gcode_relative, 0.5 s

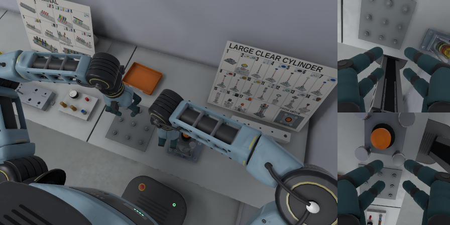R 367 -17 240, 1 0 -100, -96 -27 -1, 29, tips 18 -22 131, 19 22 131, -19 22 131, -19 -22 131. L 373 151 272, 0 0 -100, 38 -93 0, 30, tips 19 23 131, 19 -23 131, -19 -23 131, -19 23 131. Base. Camera 212 -122 886, 32 21 -93, 45 -89 -5

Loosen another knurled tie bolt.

T1 G91 G1 X-3.8 Y-1.0 Z-18.8 A0.1 B0.4 C3.9 S28.7
T2 G91 G1 X0.0 Y0.0 Z0.0 A0.0 B0.0 C0.0 S30.0
